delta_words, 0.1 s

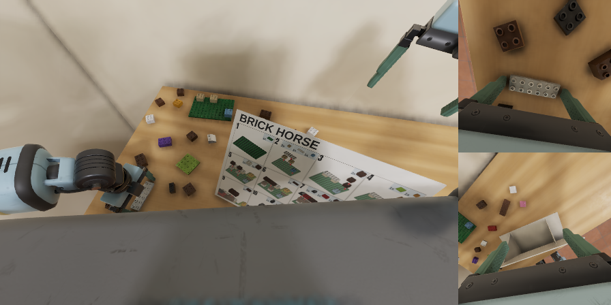R 324 198 236, 0 100 0, 80 0 -61, 110. L -290 536 146, 1 100 1, 31 -1 95, 110. Base. Head -3 60. Camera 549, 0 87 50, 100 0 0

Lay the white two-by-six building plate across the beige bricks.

L right 0 tipaway 0 close 38 B500500500
